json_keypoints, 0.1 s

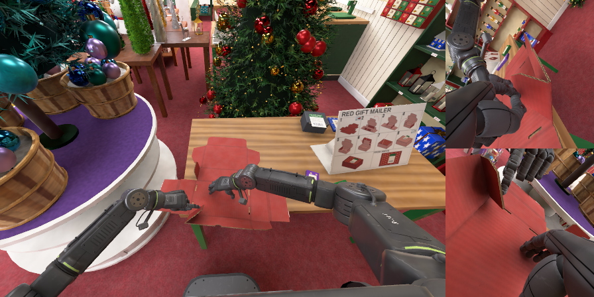R 454 -15 13, 2 3 -100, 30 95 3, 81, tips 13 -8 102, 18 89 104, 4 90 105, -10 90 102, -24 87 86. L 397 130 44, 24 -19 -95, -3 98 -20, 0, tips 27 -66 79, 24 -92 102, 4 -34 54, -9 -32 49, -19 -32 46. Base. Head -3 49. Camera 128 -3 687, 66 -3 -75, -5 -100 0
{"right": {"points": [451.8, -17.8, 132.8, 439.0, -62.8, 11.4, 468.9, 33.2, 14.4], "thumb": [13.0, -8.5, 102.0], "index": [18.0, 89.4, 104.0], "middle": [3.5, 89.7, 105.2], "ring": [-10.5, 90.2, 102.4], "little": [-23.8, 87.0, 86.3]}, "left": {"points": [368.7, 153.3, 158.0, 397.0, 140.3, 41.6, 397.6, 120.7, 45.7], "thumb": [27.3, -65.6, 79.3], "index": [24.2, -92.1, 101.6], "middle": [4.4, -34.2, 54.2], "ring": [-8.5, -31.8, 49.2], "little": [-18.8, -31.6, 46.1]}, "base": [0.0, 0.0, 0.000], "head": [-0.048, 0.850]}

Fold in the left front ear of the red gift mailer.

{"right": {"points": [451.8, -18.4, 122.8, 437.2, -64.9, 2.1, 467.7, 30.9, 3.4], "thumb": [16.7, -7.4, 102.1], "index": [17.9, 89.3, 104.0], "middle": [3.2, 84.7, 107.2], "ring": [-10.4, 90.2, 102.4], "little": [-23.9, 88.2, 86.0]}, "left": {"points": [358.5, 139.2, 147.4, 382.8, 129.8, 29.9, 381.4, 110.1, 32.9], "thumb": [27.3, -65.3, 79.6], "index": [24.2, -92.6, 102.0], "middle": [4.5, -33.4, 53.5], "ring": [-8.6, -31.9, 49.1], "little": [-18.5, -31.5, 46.2]}, "base": [-0.1, 0.0, 0.000]}
